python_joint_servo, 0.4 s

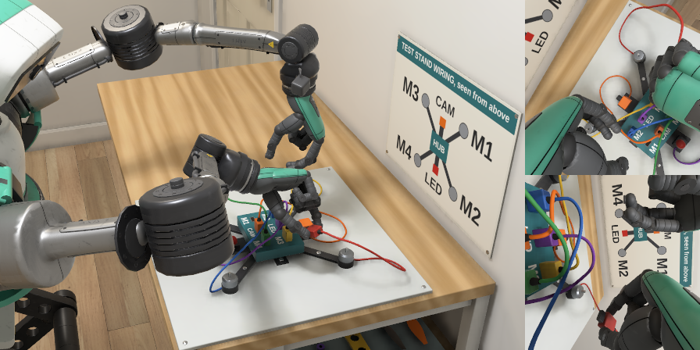R joints 121 33 -112 116 37 -83 55, 576 -108 105, 40 -57 -72, 88 44 15, 7, tips 15 30 124, 16 61 126, 7 44 65, -10 40 58, -21 40 52. L joints 120 11 -101 57 -73 92 -154, 574 39 158, -54 19 -82, -78 25 57, 31, tips 15 -24 124, 23 -70 125, 6 -70 125, -10 -41 66, -22 -40 59. Torso joints 178. Base. Camera 211 -981 779, 26 82 -52, 95 -31 0
right.servo_j([2.108, 0.578, -1.961, 2.033, 0.651, -1.444, 0.953])
right.gripper.move(0.007)
right.move_thumb(0.015, 0.030, 0.124)
right.move_index(0.016, 0.061, 0.126)
right.move_middle(0.007, 0.044, 0.065)
right.move_ring(-0.010, 0.040, 0.058)
right.move_little(-0.021, 0.040, 0.052)
left.servo_j([2.101, 0.199, -1.765, 0.991, -1.268, 1.610, -2.686])
left.gripper.move(0.031)
left.move_thumb(0.015, -0.024, 0.124)
left.move_index(0.023, -0.070, 0.125)
left.move_middle(0.006, -0.070, 0.125)
left.move_ring(-0.010, -0.041, 0.066)
left.move_little(-0.022, -0.040, 0.059)
torso.move(0.178)
base.move(0.000, 0.000, 0.000)

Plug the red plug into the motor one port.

right.servo_j([2.153, 0.495, -2.012, 2.121, 0.507, -1.449, 0.860])
right.gripper.move(0.000)
right.move_thumb(0.016, 0.041, 0.121)
right.move_index(0.017, 0.052, 0.123)
right.move_middle(0.007, 0.045, 0.063)
right.move_ring(-0.010, 0.041, 0.057)
right.move_little(-0.021, 0.041, 0.051)
left.gripper.move(0.030)
left.move_ring(-0.010, -0.040, 0.065)
left.move_little(-0.021, -0.040, 0.059)
